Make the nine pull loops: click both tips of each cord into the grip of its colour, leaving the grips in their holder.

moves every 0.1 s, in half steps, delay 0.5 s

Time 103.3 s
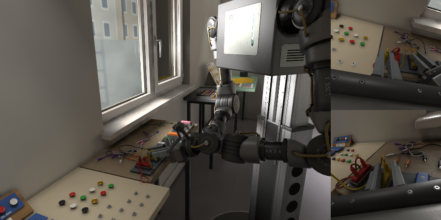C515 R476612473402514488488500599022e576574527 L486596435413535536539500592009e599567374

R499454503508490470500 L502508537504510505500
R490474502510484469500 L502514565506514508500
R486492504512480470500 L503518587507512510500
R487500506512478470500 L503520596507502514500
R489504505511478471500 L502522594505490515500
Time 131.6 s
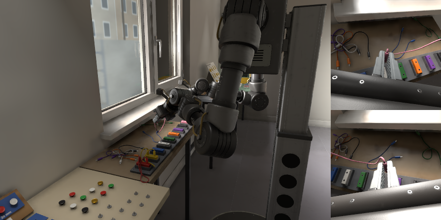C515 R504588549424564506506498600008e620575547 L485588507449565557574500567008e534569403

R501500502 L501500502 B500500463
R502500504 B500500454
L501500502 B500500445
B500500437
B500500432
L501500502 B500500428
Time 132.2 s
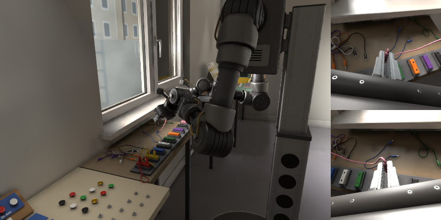C515 R508588554424565510511498599008e625575545 L486588513452565559578500563008e529569408

B500500424
R503500501 B500500423
B500500422
B500500426
L500498500502500499500 B500500430
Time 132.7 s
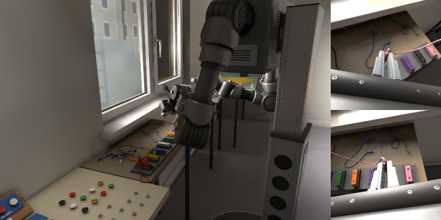C515 R528588573428565527534498594008e640575538 L497588538467565569590500543008e514569428

B500500435
L499500498 B500500442
R498500501 B500500451
B500500460
B500500471
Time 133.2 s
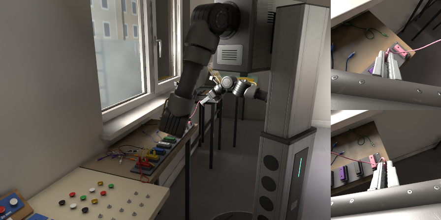C515 R558588590439564546559498581008e656575524 L519588566488565575599500516008e503569455

R497500499 L499500498 B500500482
B500500493
R497498499 L497500499
hold
R500500500
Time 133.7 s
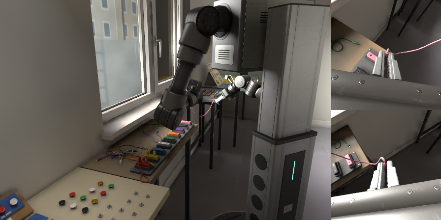C515 R580588596449565557574498568008e662575514 L537588580503564577600500497008e500569472

hold
hold
hold
hold
R490502507504496503500 L497506504506496499500
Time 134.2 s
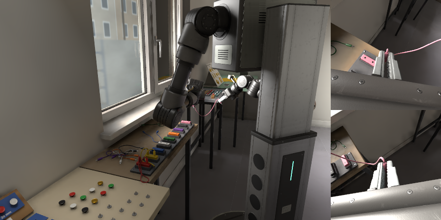C515 R582588596450565558575498566008e662575513 L539588581505564577600499494008e499569473

R477506513505488506500 L490514507512492501500
R461512520508480512500 L484524512520486504500
R447518525509472515500 L478530515526480503500
R443518524510468517500 L474534515529474506500
R447518523510466517500 L475532512528472507500
R450516521508466518500 L477528508526470508500
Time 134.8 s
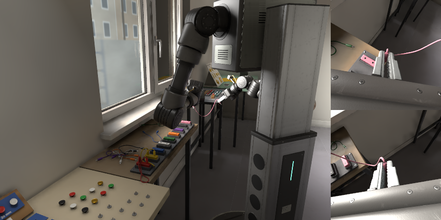C515 R580588598447562558573498569008e664575515 L538589581503561579600500497008e502570471

R453514518507466519500 L477524508523470507500
R457512516508464516500 L479524507521468508500
R458512515508464516500 L479522507519468507500
R468510513506472513500 L480522505519466507500
R479506507504480509500 L479520503519466507500
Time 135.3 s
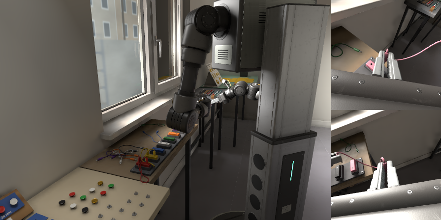C515 R566593604425548545552500586008e668573532 L532597585481540590598503519008e516573466

R488502503503488505500 L483518501518468505500
L486518502515472504500
L490518502510482502500
L496518500504492500500
L497520499502496499500
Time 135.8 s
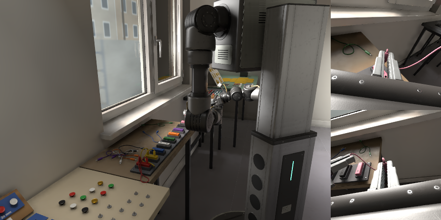C515 R557596608410535525527500596008e665570548 L526603587453522585588503548008e535575472

L499520498
L500516500
L501512502
hold
hold
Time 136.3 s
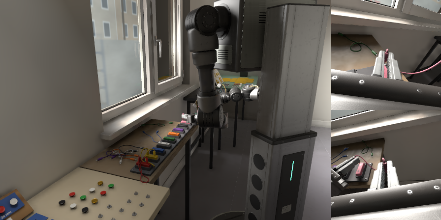C515 R556596608409534523525500597008e665569549 L524608587440514579580500560008e545574479

hold
hold
L500512500
L500520500
L500526500
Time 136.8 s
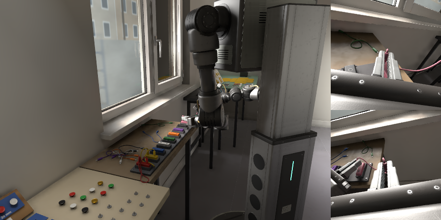C515 R556596608409534523525500597008e665569549 L524610587440513579579500561008e546574481

L500530500
R499502503 L500526500
hold
hold
L500514500e488504497
L500506500492502497514e485504492
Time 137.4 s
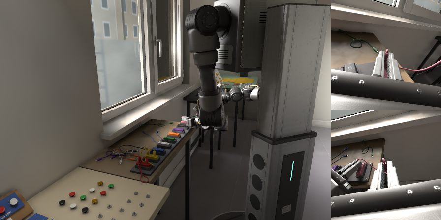C515 R556595608409534524525500597008e665569549 L524612587440511579579499561008e547574482

L500502500494502496500
hold
hold
L502500499
L507498492
